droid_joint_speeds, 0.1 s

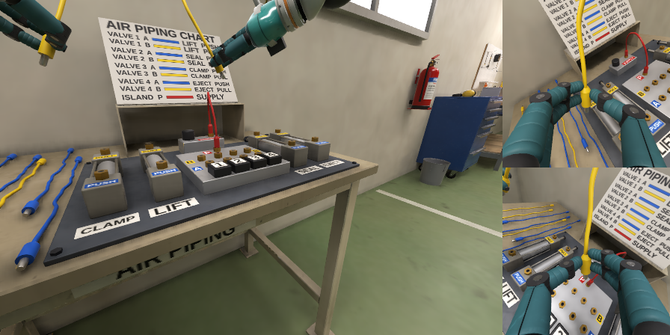R joints 97 86 -72 111 71 -20 95, 637 -175 262, 73 56 -39, 68 -63 37, 8, tips 0 -14 144, 12 10 146, -12 12 147. L joints 96 63 -60 124 31 -74 143, 610 86 269, 89 -22 -40, -37 -86 -36, 8, tips 0 13 144, 12 -11 146, -12 -13 146. Torso joints 421. Base. Head -25 20. Camera 186 -39 193, 85 -40 -34, -42 -91 0

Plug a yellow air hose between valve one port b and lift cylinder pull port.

[-0.83, -0.47, 0.90, 0.34, -1.87, -0.76, 1.81, 1.00, 0.000, 0.000, 0.000, 0.000, 0.000, 0.000, 0.000, 0.000, 0.000, -0.14, -0.23, -0.10, -0.38, -0.53, 0.23, 0.28, 1.00, 0.000, 0.000, 0.000, 0.000, 0.000, 0.000, 0.000, 0.000, 0.000, -0.006, 0.000, 0.000, 0.00, 0.00, 0.00]
